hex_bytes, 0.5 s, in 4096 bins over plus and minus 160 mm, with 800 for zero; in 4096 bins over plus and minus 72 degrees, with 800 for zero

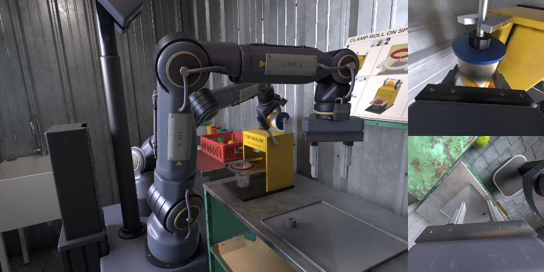R 266 208 523, 0 100 0, -98 0 20, 50. L 314 184 1145, 36 77 52, -75 57 -33, 72. Base. Camera 493, -1 21 98, 100 6 0

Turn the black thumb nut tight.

8008008008008008008C38008067F480080080028A800800800
